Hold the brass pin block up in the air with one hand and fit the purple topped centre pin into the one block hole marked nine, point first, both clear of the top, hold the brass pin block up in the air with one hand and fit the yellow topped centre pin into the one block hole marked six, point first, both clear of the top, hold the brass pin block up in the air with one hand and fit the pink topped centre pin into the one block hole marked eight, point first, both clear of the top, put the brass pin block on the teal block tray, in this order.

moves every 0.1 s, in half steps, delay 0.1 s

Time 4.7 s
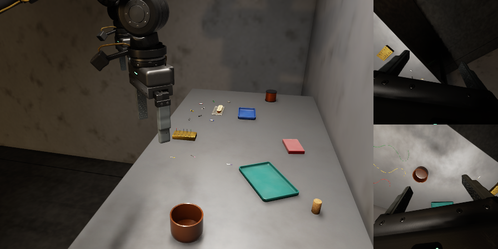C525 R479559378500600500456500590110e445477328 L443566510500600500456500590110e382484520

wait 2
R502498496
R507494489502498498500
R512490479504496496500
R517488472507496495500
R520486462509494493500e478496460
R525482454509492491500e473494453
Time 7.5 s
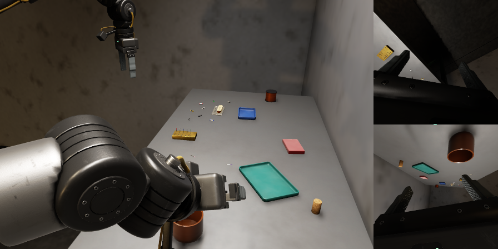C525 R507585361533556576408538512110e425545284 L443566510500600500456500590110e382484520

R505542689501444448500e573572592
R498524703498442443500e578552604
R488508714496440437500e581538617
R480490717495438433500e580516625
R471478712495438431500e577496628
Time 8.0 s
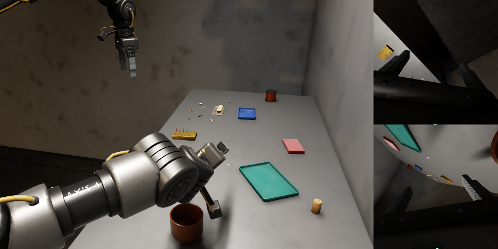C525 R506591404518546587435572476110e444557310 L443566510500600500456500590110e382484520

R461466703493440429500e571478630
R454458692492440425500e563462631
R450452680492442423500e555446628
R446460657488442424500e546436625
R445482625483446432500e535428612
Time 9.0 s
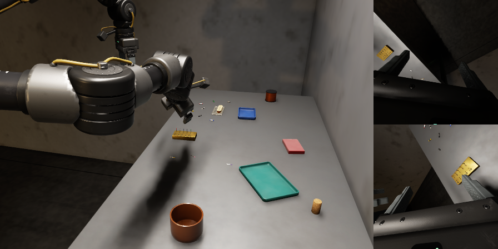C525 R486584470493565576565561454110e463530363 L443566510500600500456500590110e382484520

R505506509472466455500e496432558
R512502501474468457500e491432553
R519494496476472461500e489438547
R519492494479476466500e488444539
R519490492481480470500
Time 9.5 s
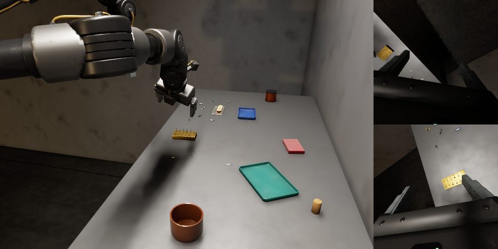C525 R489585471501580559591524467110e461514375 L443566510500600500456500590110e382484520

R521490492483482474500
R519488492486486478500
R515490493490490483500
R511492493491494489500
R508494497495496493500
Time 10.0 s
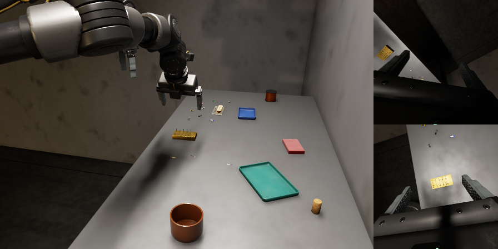C525 R493582470510586550597502477110e459507380 L443566510500600500456500590110e382484520

hold
hold
hold
hold
R498508500e498502502 L500508500e500508500
R498524500e498516502 L500524500e500524500
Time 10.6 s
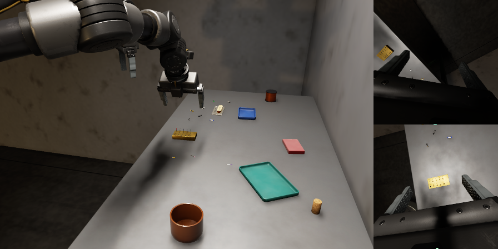C525 R494582469511587549598500478110e458507381 L443566510500600500456500590110e382484520

R500542500e500536500 L500542500e500542502
R502554500e502550500 L500554500e502552502
R502554500e502552500 L500554500e500550502
R500552498e500550500 L500552500e500550502
R498546500e500546498 L498546500e500546500
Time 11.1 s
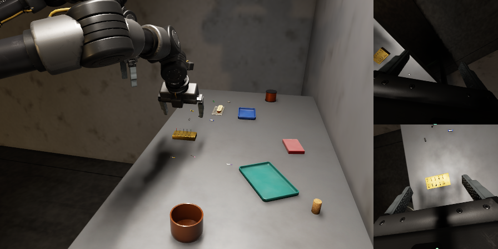C525 R494593469511587549598500478110e458517381 L443577510500600500456500590110e382495521

R498534500e498540498 L498536500e498540498
R500518500e498524500 Le498524496
hold
hold
hold
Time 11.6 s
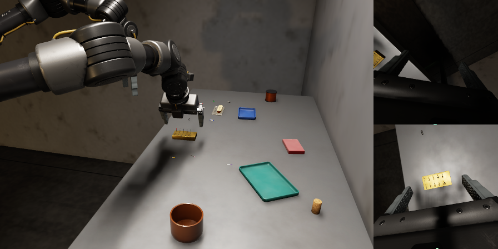C525 R494599469511587549598500478110e458523381 L443582510500600500456500590110e382501520

hold
hold
R500504502504500498490
R500508502510500497500
R500516502521500494500
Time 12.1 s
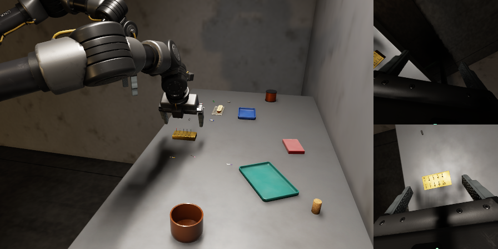C525 R494599469511586550598500478103e459524379 L443583510500600500456500590110e382501520

R500524502529500493500
R500532500531500493500
R500534502529500495500
R500538502519500496500
R498540502510500499500
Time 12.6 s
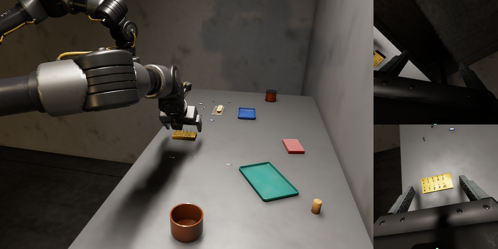C525 R494607470515572568598500478100e462536367 L443583510500600500456500590110e382501520

R500532500
R500522500
R500510500
R498504500
hold
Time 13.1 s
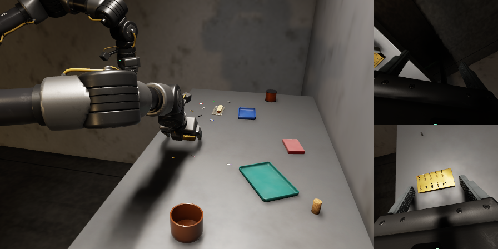C525 R494612470515571569598500478100e463540367 L443583510500600500456500590110e382501520

hold
hold
R500500500500500500460
R500500500500500500460
R500500500500500500460
R500500500500500500460
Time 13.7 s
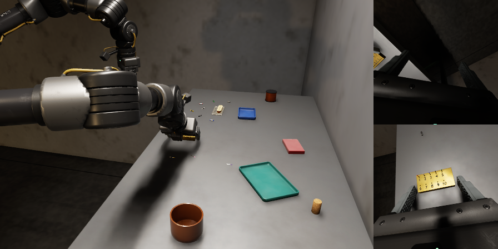C525 R494612470515571569598500478080e463540367 L443583510500600500456500590110e382501520

R500500500500500500460
R500500500500500500490
R500500500500500500490
R500500500500500500490
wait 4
R500492500 L500500500500500500490
R500484500 L500500498500502500500
R498470496500498498500 L501500492498508498500
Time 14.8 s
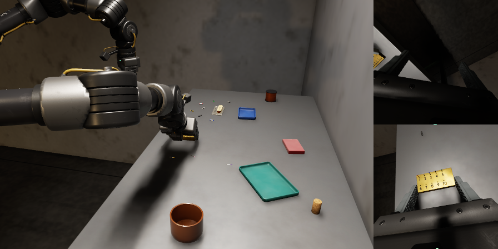C525 R494611470515571569598500478080e463539367 L443583510500600500456500590103e382501520

R495458491500496498500 L502500484496518496500
R492454479500494498500 L505502472493536493500
R489458469500490500500 L508504459491552491500
R490468461500488500500 L511506449489564487500
R490472459500486498500 L512506443488572483500
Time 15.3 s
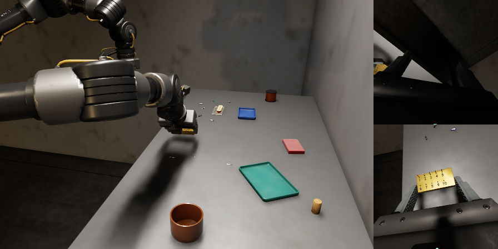C525 R492603466512572569599499483080e463533361 L444583504504600494481506598100e381501522

R488476459498488498500 L512506441488574481500e489496513
R486474458498486498500 L510506441490574479500
R484476458498486500500 L510504441492572477500
R488478457498486500500 L512504441493572473500
R488478457498488500500 L512506441495572471500
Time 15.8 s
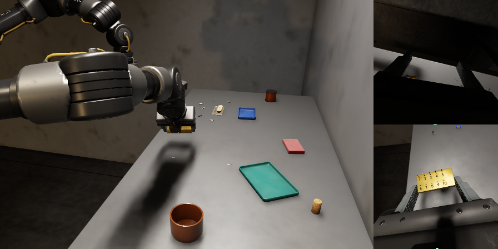C525 R489598456505573569600498494080e462528351 L447585490513597481542512590100e380501524

R488478459498488498500 L512506441495572471500
R486478458498486498500 L512506443497570470500e502504502
R486482456498486498500 L512506441497570468500e502504500
R488482457498486500500 L512506441500570464500
R488484459498488500500 L512506439500568462500
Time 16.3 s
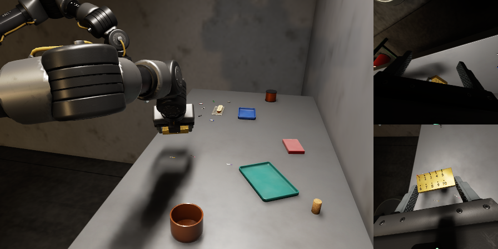C525 R486593444498574567600497507080e460524342 L451587474523591467589494544100e380503525

R488484459498488500500 L512504441502566460500
R486488458496486500500 L512506443504566460500
R486488456496486500500 L512504441504564458500
R488490459498486500500 L512506441504562456500e511510491
R488492459498488500500 L512506441507562452500
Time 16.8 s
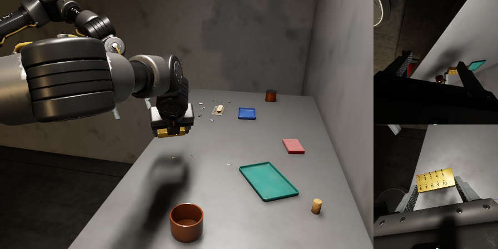C525 R484591435492576564599497516080e458521335 L454588461530584456594465497100e382506524

R486494458498486500500 L512506443509562451500
R486494458498486498500 L510506441509560449500
R488496457498488500500e490486479 L512506441509556449500
R488498459498488500500 L512506441511556447500
R488498459498486500500 L512504443514554445500
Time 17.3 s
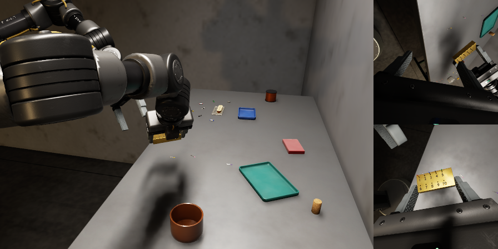C525 R481590424485577561596497528080e456519329 L457590446539573444554433450100e386509521

R486502458496486500500 L512506441514552443500e521516476
R486500458496486500500 L512506441514550443500e520528484
R486502458498488500500 L512506441514548443500e521540488
R488504459498488500500 L512506445516546441500
R488506459498486500500 L512506441516544437500
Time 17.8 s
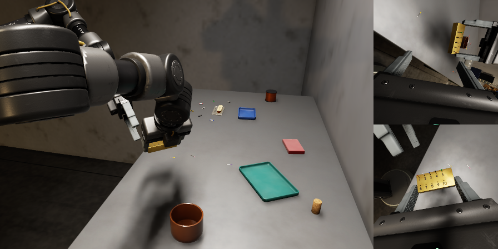C525 R478591414478579557592497539080e454517324 L460592432545561434494429430100e391516516

R486508458496486500500e494504483 L512506441519542436500e520544482
R486508456496488500500e496512481 L512506441519540436500e518546482
R486508458496488502500 L512506443519538436500
R488508461498486502500 L512504443521536434500e521542472
R488510459498486502500e495508485 L512504441521534434500e519548474
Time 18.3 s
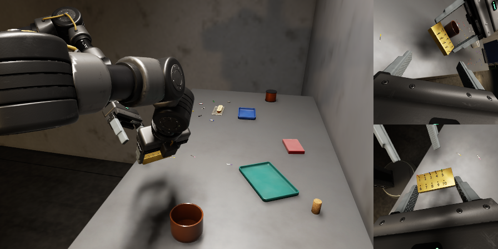C525 R475593405473581552588499548080e453519320 L463593419550548427444454431100e396526510

R488510461498488500500e496512483 L510506445521530436500
R489508467498490500500e497510486 L509504451518526444500e513544471
R490506475498492500500 L506502464512518457500e510540485
R494502483498494500500 L504502478509512471500e505532494
L501500490
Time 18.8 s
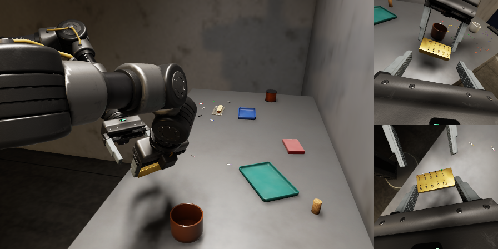C525 R473596397468582548583500555080e452520317 L466594407552536423418496443100e400536505

L500498496501502494500
L498500500
hold
hold
hold
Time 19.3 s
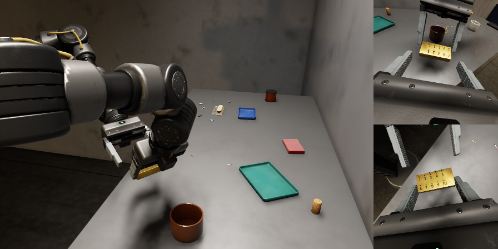C525 R473596396468582547583500556080e452520318 L466594407553534422417500444100e400536505

hold
R498496500
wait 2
R496494504502500502500
R493492509
R488490517
R484488522
R481486526
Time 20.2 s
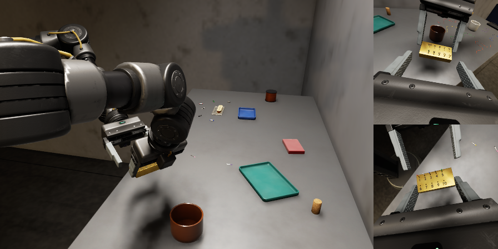C525 R472595399467582548583500556080e452520318 L466594407553534422417500444100e400536505

R481484526
R484488520
R491490513
R495494506
hold
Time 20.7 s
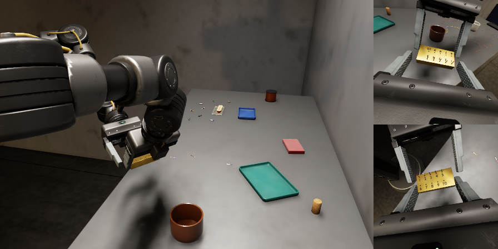C525 R468593403468582548583500556080e452519320 L466594407553534422417500444100e400536505

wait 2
L498498500500500500460
L498498500500500500460
L498500500500500500460
L498500502500500500460
L498500502500500500460
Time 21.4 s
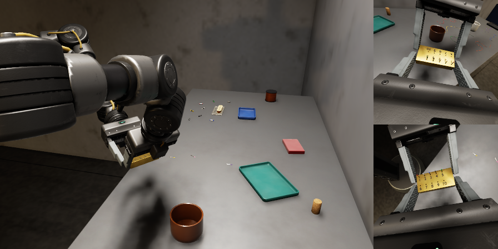C525 R468593403467582548583500556080e452519320 L466594407553534422417500444080e400536505

L498500502500500500490
L498500500500500500490
L498500500500500500490
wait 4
R500498500500500500520
hold
hold
L500496500
R498500500
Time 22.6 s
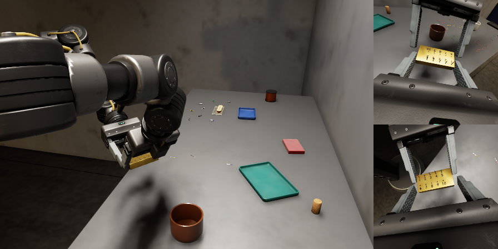C525 R468593404467582548583500556100e452519320 L466595407552535422417500444080e400536505

hold
R500496498
R503490494
R507480489
R510470483
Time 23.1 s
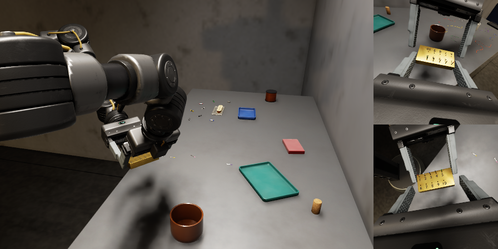C525 R469591402467582548583500556100e452518319 L466594407553534422417500444080e400536505

R512466481
R510472483
R505482490
hold
hold
